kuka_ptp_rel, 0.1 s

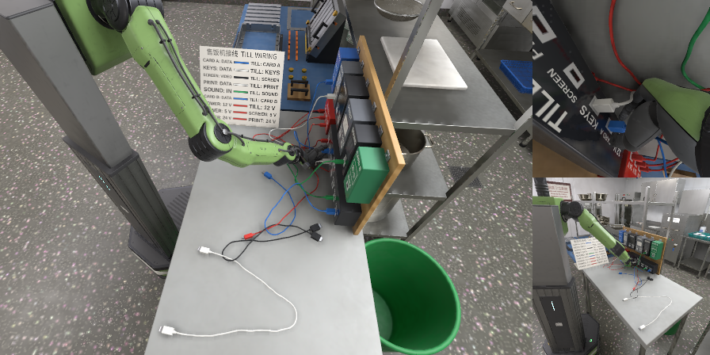R joints -22 48 70 1 -121, 403 -588 871, 94 -33 5, 6 3 -100, 15, tips 15 27 125, 15 69 125, 6 44 74, -10 40 66. Torso joints 819. Base. Camera -312 -809 1628, 50 34 -79, 58 -81 2

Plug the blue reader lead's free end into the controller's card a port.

PTP_REL {A1 -1.05, A2 0.52, A3 0.62, A4 0.09, A5 1.02}
GRIP(14.9)
SET_index({index_x -0.6, index_y -1.6, index_z 0.9})
